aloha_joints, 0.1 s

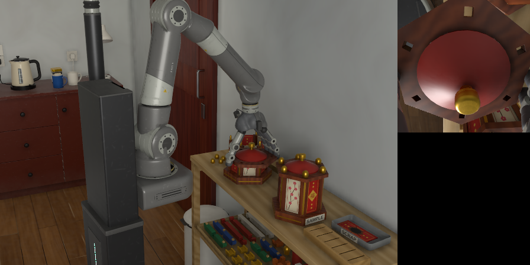R joints -14 5 -13 130 -11 49 -8, 457 4 170, 6 0 -100, 99 -10 6, 152, tips 0 -93 175, 30 93 177, 0 92 177, -30 93 177. Torso joints 746. Base. Camera -559 -1283 826, 49 81 -33, 85 -52 0
[-0.239, 0.087, -0.235, 2.262, -0.198, 0.855, -0.138, 1.00, 0.000, -0.093, 0.175, 0.030, 0.093, 0.177, 0.000, 0.092, 0.177, -0.030, 0.093, 0.177, 0.746, 0.000, 0.000, 0.000]

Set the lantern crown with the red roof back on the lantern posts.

[-0.262, 0.049, -0.213, 2.167, -0.259, 1.020, -0.151, 0.97, 0.000, -0.064, 0.184, 0.030, 0.079, 0.181, 0.000, 0.073, 0.182, -0.030, 0.079, 0.181, 0.746, 0.000, 0.000, -0.001]
